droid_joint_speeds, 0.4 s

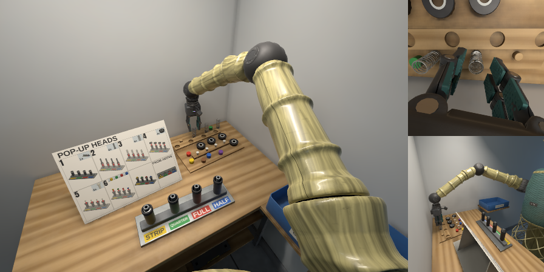R joints 112 20 26 63 -38 -58 22, 954 -305 91, -1 -1 -100, 13 99 -1, 42. Torso joints 652. Base. Camera 130 -33 712, 72 -30 -63, -38 -93 0

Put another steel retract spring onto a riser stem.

[0.00, 0.00, -0.01, 0.02, -0.01, 0.03, 0.01, 0.91, 0.000, 0.000, 0.000, 0.000]
